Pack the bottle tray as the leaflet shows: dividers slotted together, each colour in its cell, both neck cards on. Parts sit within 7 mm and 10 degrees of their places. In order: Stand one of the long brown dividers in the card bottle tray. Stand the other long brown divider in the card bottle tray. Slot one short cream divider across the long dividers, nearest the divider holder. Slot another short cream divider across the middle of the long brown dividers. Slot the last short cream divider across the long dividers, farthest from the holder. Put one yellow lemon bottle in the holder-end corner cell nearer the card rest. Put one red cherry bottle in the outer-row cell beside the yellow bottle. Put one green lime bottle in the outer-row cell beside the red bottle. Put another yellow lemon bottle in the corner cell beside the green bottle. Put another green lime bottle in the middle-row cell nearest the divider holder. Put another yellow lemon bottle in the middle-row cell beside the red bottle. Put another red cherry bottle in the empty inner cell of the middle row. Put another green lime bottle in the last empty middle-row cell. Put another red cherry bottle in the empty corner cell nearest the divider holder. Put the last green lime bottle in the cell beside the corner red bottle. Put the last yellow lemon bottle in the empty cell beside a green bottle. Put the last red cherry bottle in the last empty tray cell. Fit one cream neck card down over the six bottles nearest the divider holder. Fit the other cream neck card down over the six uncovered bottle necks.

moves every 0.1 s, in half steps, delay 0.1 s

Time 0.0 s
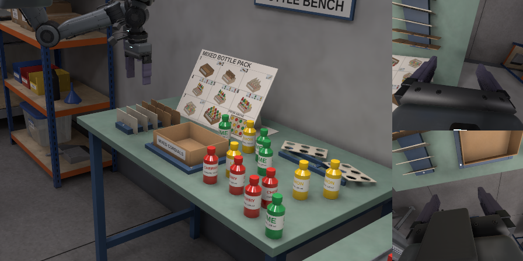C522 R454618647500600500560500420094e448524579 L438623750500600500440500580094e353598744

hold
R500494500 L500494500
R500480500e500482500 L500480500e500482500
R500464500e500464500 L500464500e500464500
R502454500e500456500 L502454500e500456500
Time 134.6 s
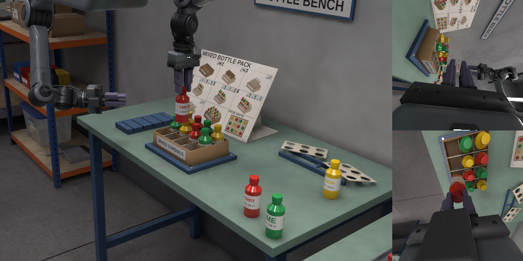C522 R491620626500600499580501560025e545520588 L441638655600500503500400500014e364568677

R443518570
R451534560
R470540537e458536524
R489540514e478536506
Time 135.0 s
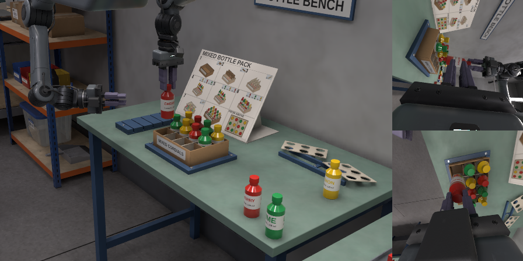C522 R478624642500600499580501560025e530523602 L441638656600500503500400500014e364568677

R500526502
R500510500
hold
hold
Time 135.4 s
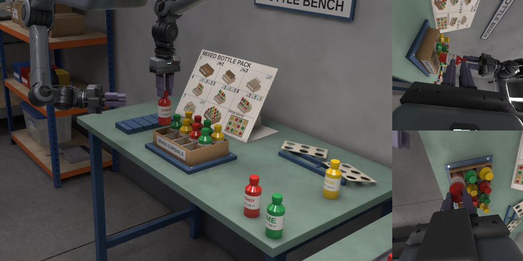C522 R476630644500600500580500560025e528528602 L441638655600500503500400500014e364568676

hold
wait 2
R502518498
R502534498
R500540498
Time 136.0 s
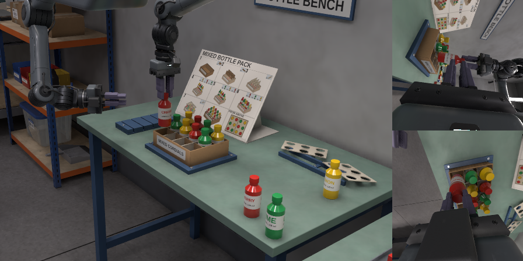C522 R477633643500600500580500560025e527529602 L441638656600500503500400500014e364568676

R498540498
R500546500
R500550500e485538495
R500548500e486546489
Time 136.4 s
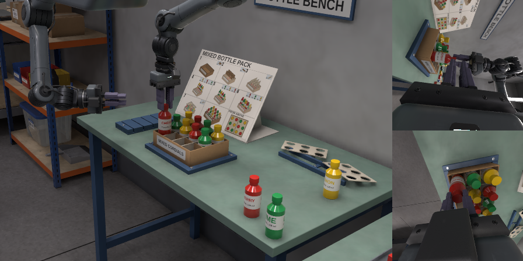C522 R477643643500600500580500560025e525535602 L441638656600500503500400500014e364568676

R500546500e485540491
R500538500e488536489
R500528500500500498515e490534488
R502516500e496520491
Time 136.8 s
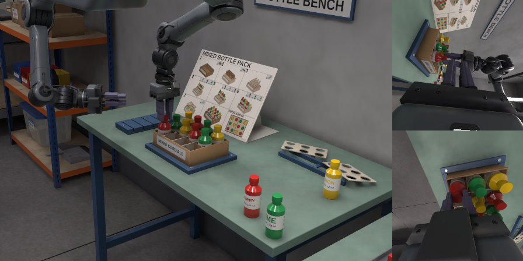C522 R477652643500600500580500560025e522544599 L441638656600500503500400500014e364568677

hold
hold
hold
hold
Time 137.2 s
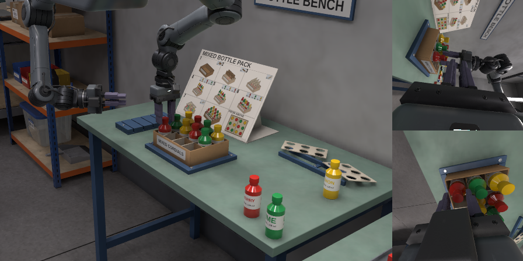C522 R477654643500600500580500560040e521547598 L441638656600500503500400500014e364568677

hold
hold
R500472500
R501444496
R515434476
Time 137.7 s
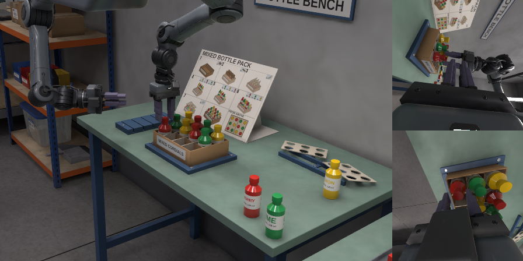C522 R477649643500600500580500560040e522546598 L441638655600500503500400500014e364568677

R530440449500500500504
R543466425
R552490412e569486438
R553502407e567486432
